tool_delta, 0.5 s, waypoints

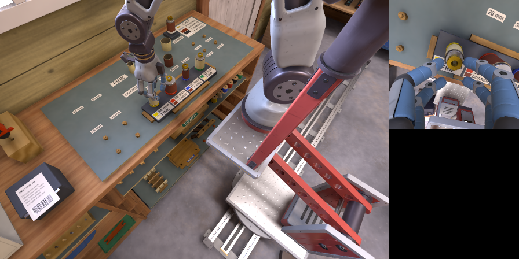R -140 506 447, 1 100 0, 34 0 94, 29, tips 19 -23 147, 18 23 147, -18 22 147, -18 -22 146. Base. Camera 1444, 1 87 49, 100 -1 0

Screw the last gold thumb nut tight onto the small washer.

R510517500500500369499t500500500i500500500m500500499r500500500 B500500500
